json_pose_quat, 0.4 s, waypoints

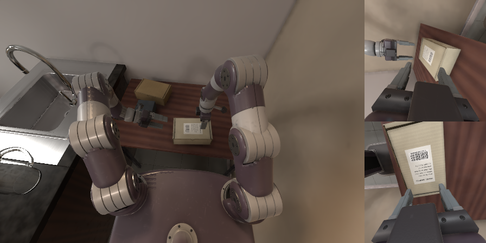R 456 -88 935, 1 1 -100, 100 4 1, 69. L 422 131 953, 4 -91 -42, -2 42 -91, 70. Base. Head 3 57. Camera 12 5 1620, 54 3 -84, 5 -100 0
{"right": {"position": [0.456, -0.088, 0.935], "rotation": [0.000, -0.691, -0.722, -0.008], "gripper": 0.069}, "left": {"position": [0.422, 0.131, 0.953], "rotation": [0.011, -0.021, 0.843, -0.537], "gripper": 0.070}, "base": [0.000, 0.000, 0.000], "head": [0.052, 1.002]}

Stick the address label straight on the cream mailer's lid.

{"right": {"position": [0.460, -0.163, 0.964], "rotation": [-0.003, -0.691, -0.722, -0.005], "gripper": 0.080}, "left": {"position": [0.418, 0.144, 0.968], "rotation": [0.008, -0.019, 0.843, -0.537]}, "head": [0.053, 1.001]}
